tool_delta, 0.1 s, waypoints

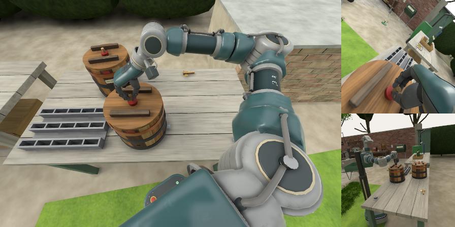R -154 365 308, -4 100 -1, -98 -5 -20, 5, tips 15 37 124, 23 57 125, 5 57 125, -10 43 56, -22 42 51. Base. Head -31 58. Camera 630, 0 85 53, 100 0 0

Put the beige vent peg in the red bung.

R500498515502500500495t501518493i499490496m501491495r500500500l500500500 B500500500 E501500
